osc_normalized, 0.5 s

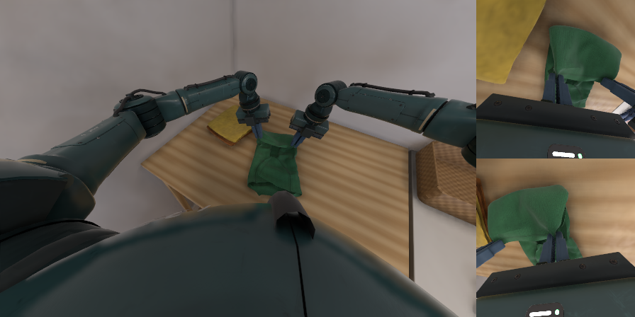R 552 -89 835, 1 18 -98, -8 -98 -18, 5. L 563 51 834, -3 -31 -95, -8 -95 31, 4. Base. Head 14 53. Camera 102 18 1276, 59 15 -79, 25 -97 0

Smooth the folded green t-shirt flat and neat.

[0.055, -0.007, 0.141, 0.005, -0.054, 0.014, 0.89, 0.045, -0.004, 0.136, 0.012, -0.048, 0.024, 0.89, 0.000, 0.000, 0.000, 0.000, 0.000]
